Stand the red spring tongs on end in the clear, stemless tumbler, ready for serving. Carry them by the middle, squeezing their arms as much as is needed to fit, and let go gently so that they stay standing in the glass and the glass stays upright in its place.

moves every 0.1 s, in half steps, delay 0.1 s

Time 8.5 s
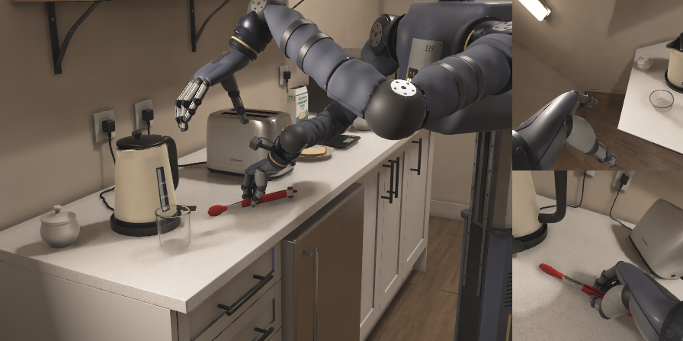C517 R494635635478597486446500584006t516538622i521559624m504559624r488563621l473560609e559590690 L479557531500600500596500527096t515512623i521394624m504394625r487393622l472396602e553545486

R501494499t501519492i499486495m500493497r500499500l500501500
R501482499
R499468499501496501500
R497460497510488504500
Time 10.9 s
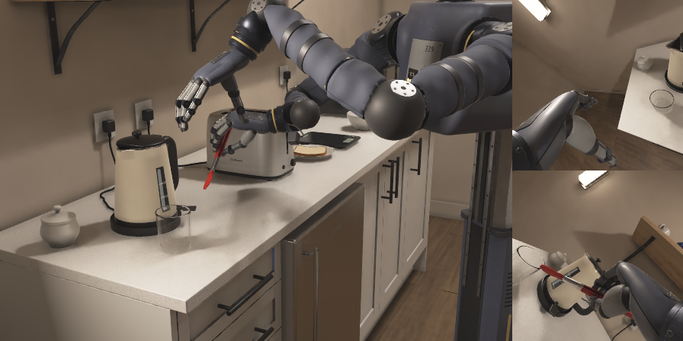C517 R475589605434572523425438477006t516537623i521558624m503558624r488559621l473561609e530575681 L479557531500600500596500527096t515512623i521394624m504394625r487393622l472396602e553545486

R476470461524472510500
R476472461523474509500
R476474461521474510500
R476474461522474512500
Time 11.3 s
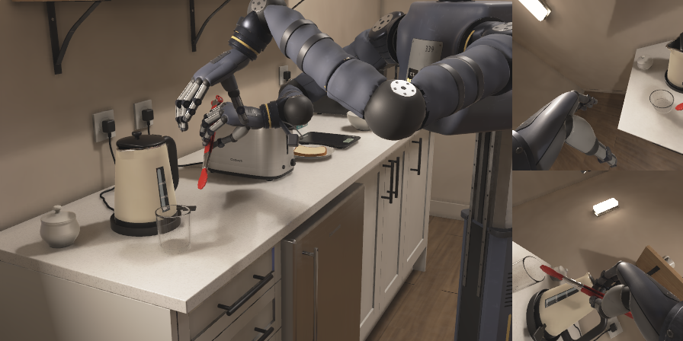C517 R470583597425563521436439452006t516537623i521558624m503558624r488559621l473561609e526570680 L479557531500600500596500527096t515512623i521394624m504394625r487393622l472396602e553545486

R476476461522474512500e480468500
R478476463521472510500t500521491i499489496m501491495r500499500
R478478466523472509500
R479480467524474510500
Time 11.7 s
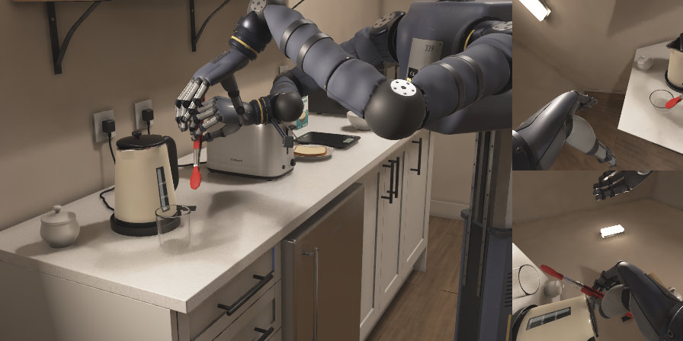C517 R464577588417553515453445431006t516537623i521558625m504557623r488559621l473561609e522563679 L479557531500600500596500527096t515512623i521394624m504394625r487393622l472396602e553545486

R478480469522474512500
R478482469521472510500
R479484470521472510500
R482486473523474509500
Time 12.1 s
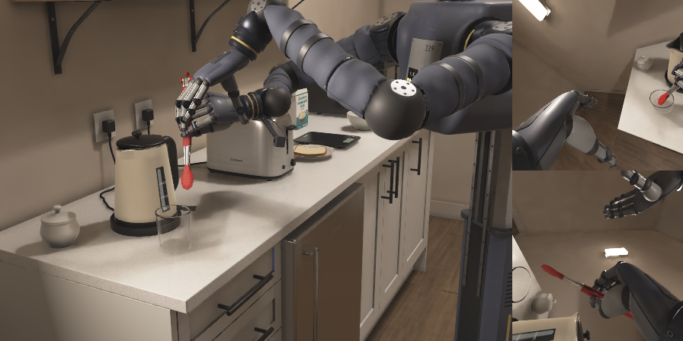C517 R459573581410544506473456415006t516537623i521558625m504558623r488559621l473561609e519557679 L479557531500600500596500527096t515512623i521394624m504394625r487393622l472396602e553545486

R485486476524474510500t500520492m501490495r500499500
R486488477522474512500
R485488479521474510500
R485490481523474509500
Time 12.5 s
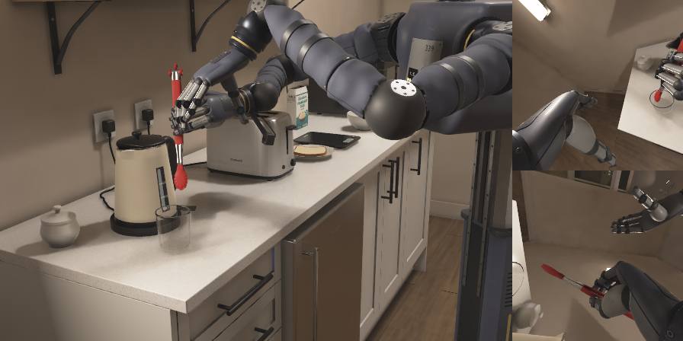C517 R455571575407537495493471405006t516537623i521558625m504557623r488558621l473561609e517551679 L479557531500600500596500527096t515512623i521394624m504394625r487393622l472396602e553545486

R487492484524474510500e489454503
R492494486524472510500e490452504
R492494489521474510500e491452503
R493496493521476510500t499520492r500498499e494458503
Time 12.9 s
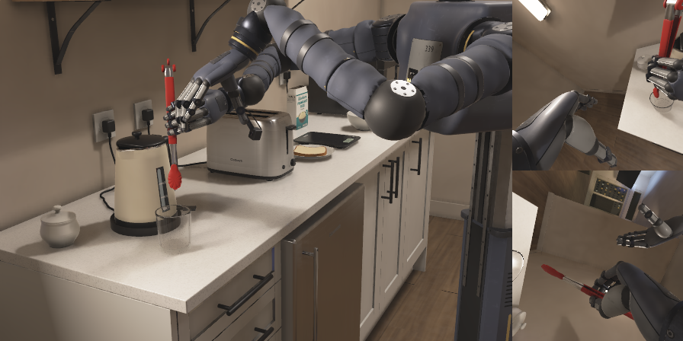C517 R453569572407531483514488402006t516537623i521558625m504557623r488558621l473561609e515541679 L479557531500600500596500527096t515512623i521394624m504394625r487393622l472396602e553545486

R496498496518478507500e496462501
R499498499513484504500
R500498500508492503500
hold
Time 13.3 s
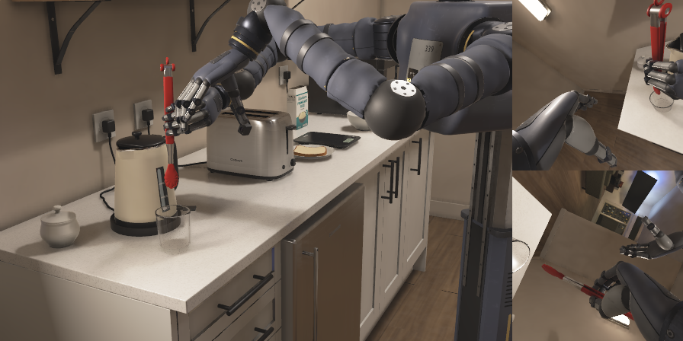C517 R452569571408529475526500404006t516537623i521558625m504557623r488558620l473561609e514535680 L479557531500600500596500527096t515512623i521394624m504394625r487393622l472396602e553545486

hold
R500498500
hold
R500508500500498500500
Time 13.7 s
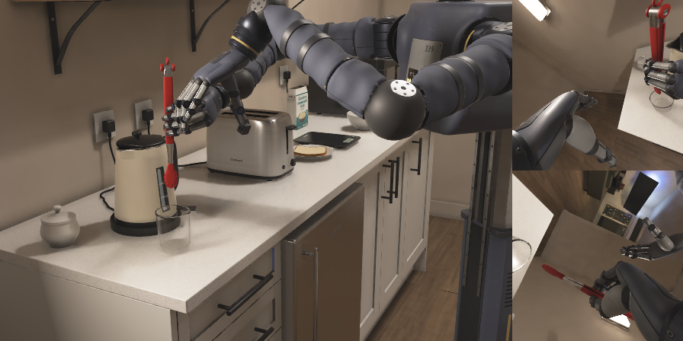C517 R452569571408529475526500403006t516537623i521558625m504557623r488558620l473561609e514534680 L479557531500600500596500527096t515512623i521394624m504394625r487393622l472396602e553545486

R499530501501498499500
R497556503506498497500
R496576501509496497500
R496586499509496497500
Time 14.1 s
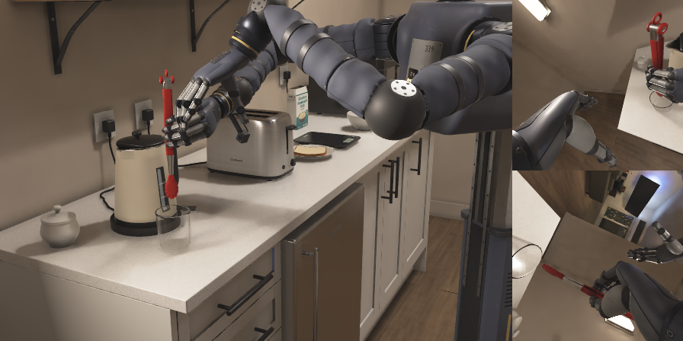C517 R451580571409531474528503404006t516537623i521558625m504557623r488558620l473561609e514540678 L479557531500600500596500527096t515512623i521394624m504394625r487393622l472396602e553545486

R499586499
R500578500
R503566500
R501548501
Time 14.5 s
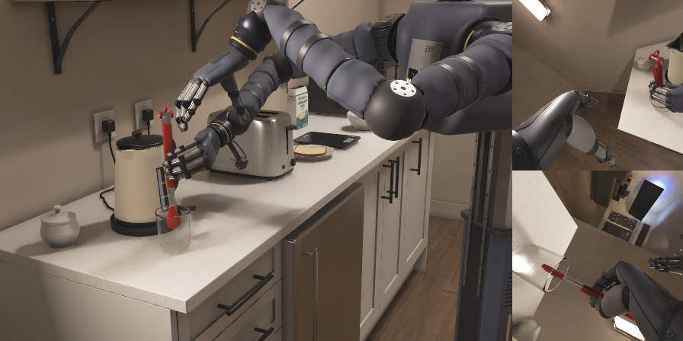C517 R451597571409533474529505404006t516537623i521558625m504557623r488558620l473561609e516553676 L479557531500600500596500527096t515512623i521394624m504394625r487393622l472396602e553545486

R503532500
R501518499
R501508499t498519492m501490494
hold
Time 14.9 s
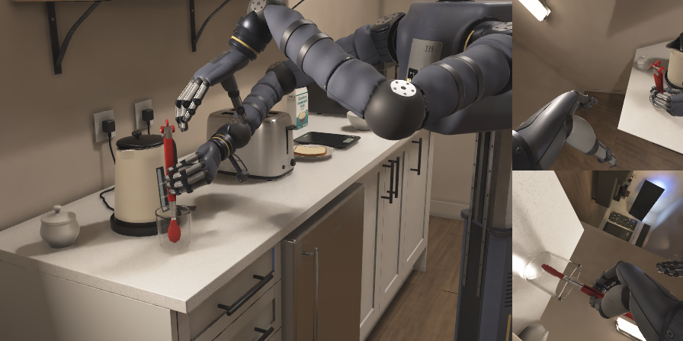C517 R451602571409533474529505404006t516537623i521558625m504557623r488558620l473561609e518558675 L479557531500600500596500527096t515512623i521394624m504394625r487393622l472396602e553545486

hold
Rt499517494i500491497m500492496
Rt499507498i500496499m499496499r500499500
Rt500499500i500501500m500501500r500501500
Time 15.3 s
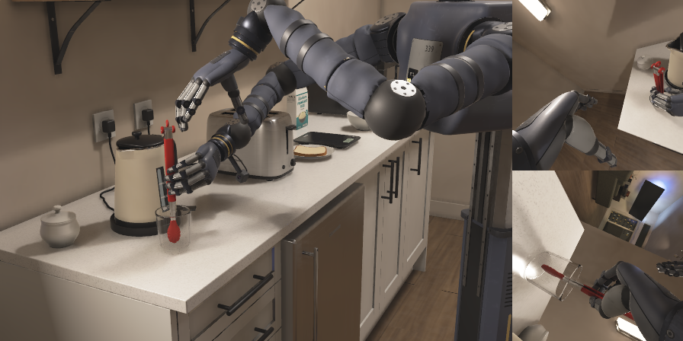C517 R451602571409533474529505404007t516536624i521558625m505557623r488557620l473561609e518558675 L479557531500600500596500527096t515512623i521394624m504394625r487393622l472396602e553545486

Rt500499500i500502500m500502500r500502500l500502500
Rt500498500i500503500m501503500r500504500l500504500
Rt499499499i500503499m500503499r500505500l500505500
Rt499492499i500509499m500509500r500512500l500510500
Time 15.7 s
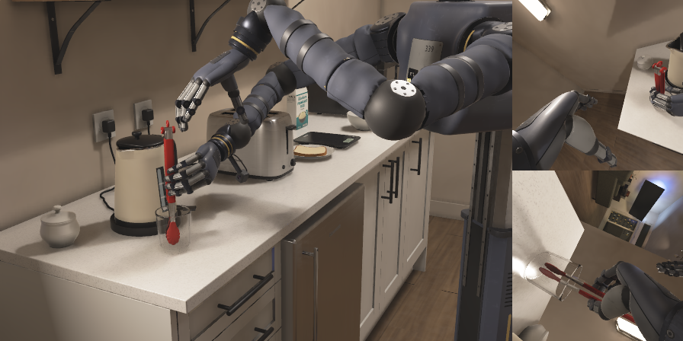C517 R451602571409533474529505404019t516529625i521564625m505562624r488562621l473565609e518558675 L479557531500600500596500527096t515512623i521394624m504394625r487393622l472396602e553545486

Rt498482499i499517500m499521501r500513501l499516501
Rt498475498i499525499m499529500r500517502l499522500
Rt499478498i499522499r500514501l500517500
Rt500491500i500509500m499507500r500513500
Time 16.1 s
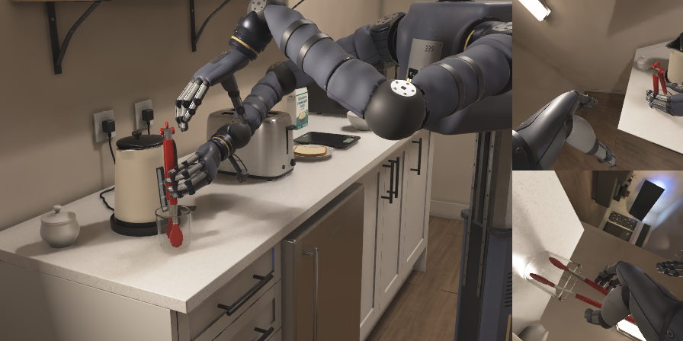C517 R451602571409533474529505404070t515504623i520589625m504591624r488580622l472588609e517558675 L479557531500600500596500527096t515512623i521394624m504394625r487393622l472396602e553545486

Rt500501501i501499501m500497501
Rt500505501
hold
R501500501i500499500
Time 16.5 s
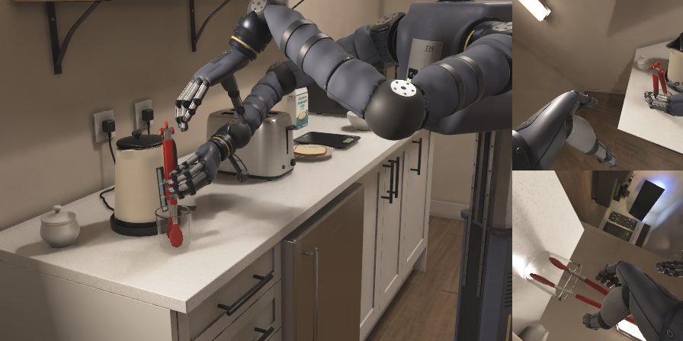C517 R451602571409533474529505404067t515506624i521588626m504588625r487587622l472590609e518558675 L479557531500600500596500527096t515512623i521394624m504394625r487393622l472396602e553545486

R513498504
R528494509
R551486515
R569478519e512478538
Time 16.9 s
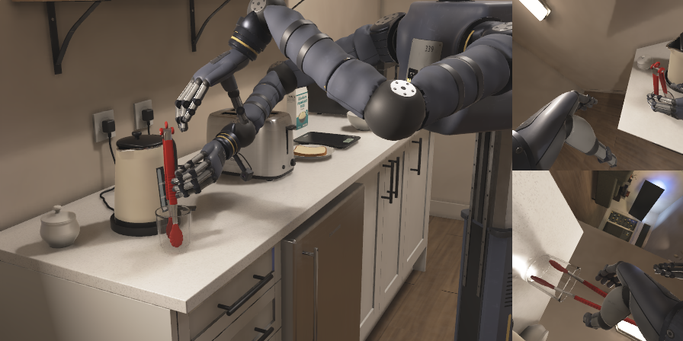C517 R457601573409533474529505404066t515506624i521587625m504588625r487588622l472590609e519557679 L478557531500600500596500527096t515512623i521394624m504394625r487393622l472396602e553545486

R579470521e512472541
R579464521e515474541
R565468518e515482533
R545474512
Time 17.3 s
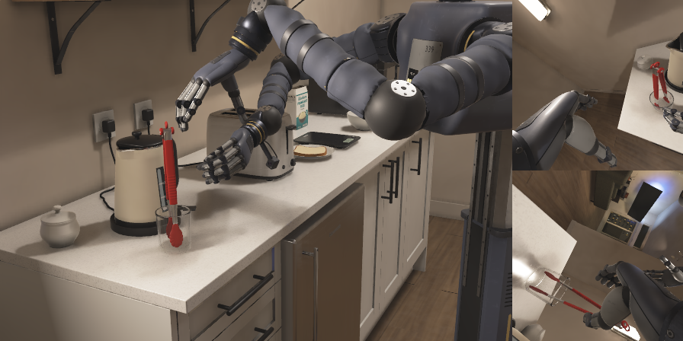C517 R473594577409533474529505404066t515506624i521587625m504588625r487588622l472590609e522552688 L479557531500600500596500527096t515512623i521394624m504394625r487393622l472396602e553545486

R524486507
R508496503
hold
hold
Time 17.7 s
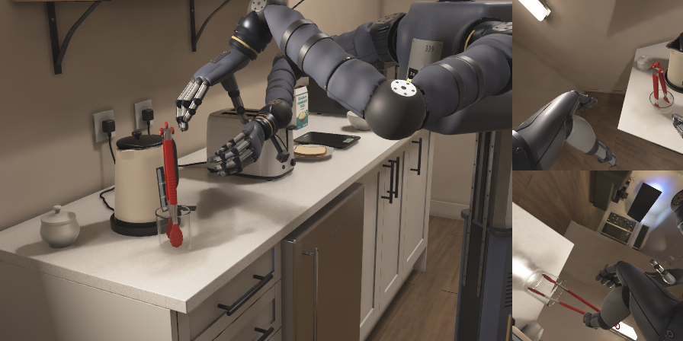C517 R476592578409533474529505404066t515506624i521587625m504588625r487588622l472590609e523551689 L479557531500600500596500527096t515512623i521394624m504394625r487393622l472396602e553545486

hold
hold
hold
hold
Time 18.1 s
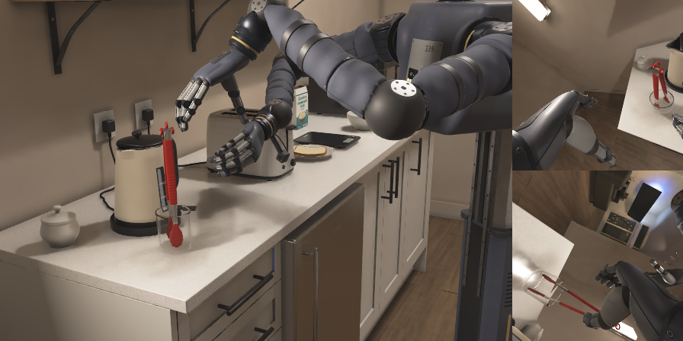C517 R476592578409533474529505404066t515506624i521587625m504588625r487588622l472590609e523551689 L479557531500600500596500527096t515512623i521394624m504394625r487393622l472396602e553545486

hold
hold
hold
hold
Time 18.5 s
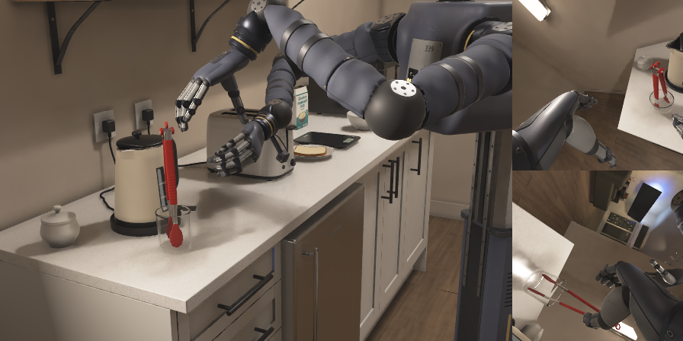C517 R476592578409533474529505404066t515506624i521587625m504588625r487588622l472590609e523551689 L479557531500600500596500527096t515512623i521394624m504394625r487393622l472396602e553545486

hold
hold
hold
hold
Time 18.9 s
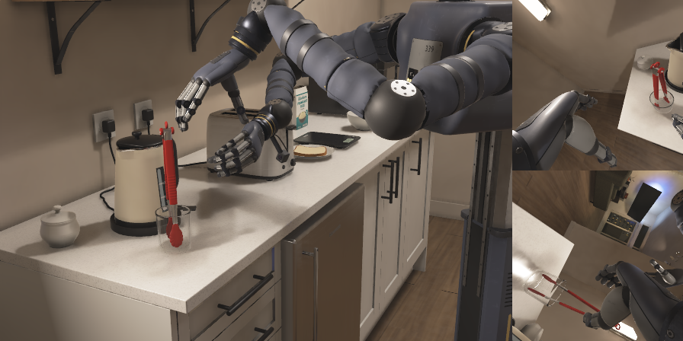C517 R476592578409533474529505404066t515506624i521587625m504588625r487588622l472590609e523551689 L479557531500600500596500527096t515512623i521394624m504394625r487393622l472396602e553545486

done
